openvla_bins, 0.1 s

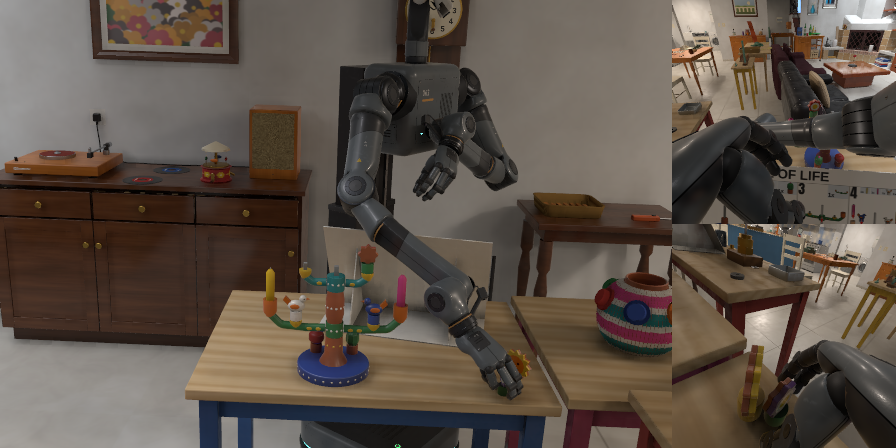R 357 341 1492, 33 85 42, 42 26 -87, 56, tips 17 12 124, 27 84 125, 6 84 124, -13 40 66. L 215 -85 1765, -59 79 14, -15 -28 95, 40, tips 17 -19 123, 26 -75 125, 6 -75 125, -13 -40 67. Base. Camera 754, 3 -96 -28

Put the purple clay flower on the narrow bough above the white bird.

128 128 128 128 128 128 157 128 129 127 128 127 128 128 128 128 128 128 128 128 128 128 128 128 128 105 128 128 128 128 128 128 128 128 128 128 128 128 128 128 128
